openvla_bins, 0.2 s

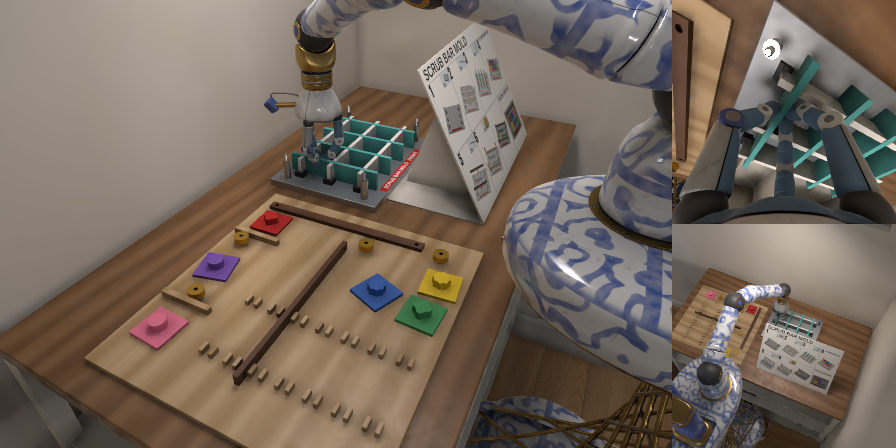R -33 -135 987, 2 84 54, 48 -49 73, 4, tips 0 -14 147, 6 6 145, -6 6 146. Base. Camera 522, -2 -81 -59

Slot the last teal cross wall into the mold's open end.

128 127 128 128 128 128 11 128 126 128 130 129 128 126 129 128 128 128 128
